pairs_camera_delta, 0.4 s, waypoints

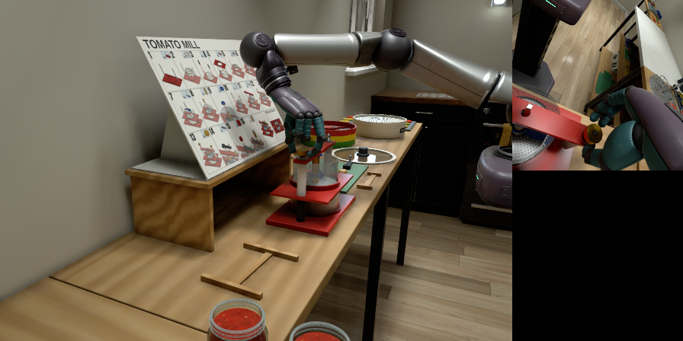R 101 -47 890, -1 96 28, 80 17 -57, 34, tips 15 22 125, 24 71 125, 6 72 126, -10 40 66, -21 39 59. Base. Camera 395, 0 -96 -29

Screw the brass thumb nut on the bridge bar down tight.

position x=+1 y=-1 z=+1 rotation rx=+0.4 ry=-1.4 rz=-1.0 grip=-1 thumb thumb_x=+0 thumb_y=+0 thumb_z=+0 index index_x=+0 index_y=+1 index_z=+0 middle middle_x=+0 middle_y=+0 middle_z=+0 little little_x=+0 little_y=+0 little_z=+0 | base forward=+0 left=+0 turn_left=+0.0
